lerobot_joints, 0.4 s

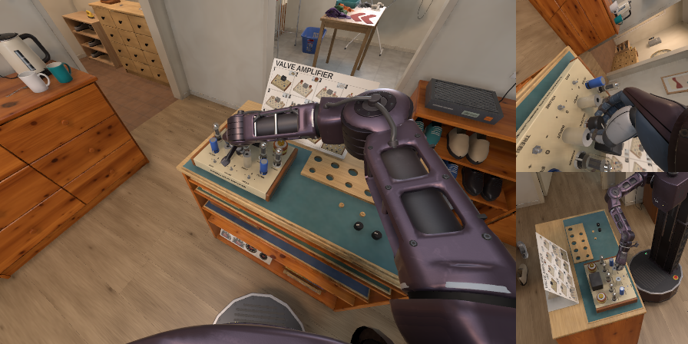R joints 95 3 -115 81 54 -49 44, 577 104 151, 28 -26 -92, 67 74 -1, 17, tips 13 24 104, 20 54 105, 5 53 105, -8 35 47, -18 35 43. Torso joints 757. Base. Head 5 52. Camera 127 5 611, 61 5 -79, 8 -100 0
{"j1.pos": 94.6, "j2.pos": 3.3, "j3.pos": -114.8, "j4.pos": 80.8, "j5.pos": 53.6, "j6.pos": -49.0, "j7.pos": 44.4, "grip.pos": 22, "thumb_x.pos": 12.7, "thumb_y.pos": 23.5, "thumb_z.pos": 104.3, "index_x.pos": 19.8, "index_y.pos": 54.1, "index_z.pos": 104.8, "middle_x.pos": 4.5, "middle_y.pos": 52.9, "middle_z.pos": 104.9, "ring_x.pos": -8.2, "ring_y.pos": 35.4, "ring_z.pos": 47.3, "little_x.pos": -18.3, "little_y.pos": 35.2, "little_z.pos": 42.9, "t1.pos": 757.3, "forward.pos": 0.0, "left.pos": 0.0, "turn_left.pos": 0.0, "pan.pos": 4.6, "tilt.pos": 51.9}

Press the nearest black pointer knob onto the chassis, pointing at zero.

{"j1.pos": 83.8, "j2.pos": -8.2, "j3.pos": -105.4, "j4.pos": 56.7, "j5.pos": 65.0, "j6.pos": -38.4, "j7.pos": 7.8, "grip.pos": 3, "thumb_x.pos": 13.1, "thumb_y.pos": 37.4, "thumb_z.pos": 100.3, "index_x.pos": 19.0, "index_y.pos": 48.5, "index_z.pos": 103.2, "middle_x.pos": 4.5, "middle_y.pos": 45.6, "middle_z.pos": 101.7, "ring_x.pos": -8.2, "ring_y.pos": 34.8, "ring_z.pos": 47.6, "little_x.pos": -18.1, "little_y.pos": 35.2, "little_z.pos": 42.9, "t1.pos": 756.6, "forward.pos": 0.0, "left.pos": -0.1, "turn_left.pos": 0.0, "pan.pos": 4.6, "tilt.pos": 51.9}
